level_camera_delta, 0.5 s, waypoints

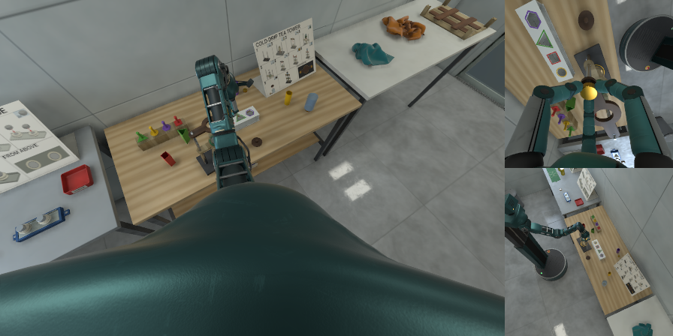R -98 590 537, -1 100 0, -32 -1 -95, 23, tips 0 -20 152, 17 10 152, -17 10 152. Base. Camera 882, 0 90 43, 100 0 0

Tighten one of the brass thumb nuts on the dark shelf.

R499499500500623499485t500510496i489493494m511493495 B500500501
